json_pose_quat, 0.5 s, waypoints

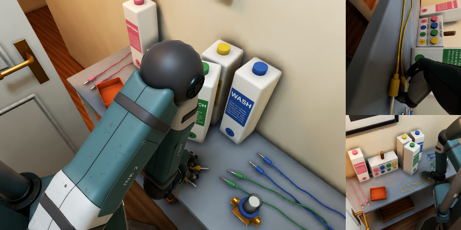R 401 204 2, 66 -17 -74, 25 97 0, 5, tips 18 32 106, 18 59 108, 6 44 68. Base. Camera 234 -94 760, 16 58 -80, 96 -27 -1
{"arm": {"position": [0.401, 0.204, 0.002], "rotation": [0.360, 0.119, 0.924, -0.044], "gripper": 0.005, "thumb": [0.018, 0.032, 0.106], "index": [0.018, 0.059, 0.108], "middle": [0.006, 0.044, 0.068]}, "base": [0.000, 0.000, 0.000]}

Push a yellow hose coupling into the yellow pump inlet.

{"arm": {"position": [0.400, 0.204, 0.002], "rotation": [0.339, 0.131, 0.930, -0.047], "gripper": 0.003, "thumb": [0.018, 0.032, 0.105], "index": [0.018, 0.058, 0.108]}}
